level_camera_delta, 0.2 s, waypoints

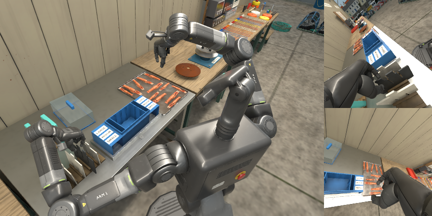R 22 444 784, 1 100 0, -41 0 91, 19, tips 15 23 124, 15 71 125, 7 44 75, -10 40 66, -21 39 59. L -334 767 528, 0 100 0, -59 0 -81, 10, tips 15 -29 124, 15 -64 125, 6 -44 74, -10 -40 66, -21 -39 60. Base. Camera 1753, 5 68 73, 100 -7 0

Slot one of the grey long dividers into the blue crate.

R500500500t500500500i500500500m500500500r500500500l500500500 L500500500500500500494t500495500i500503500m500500499r500500500l501500500 B500500500
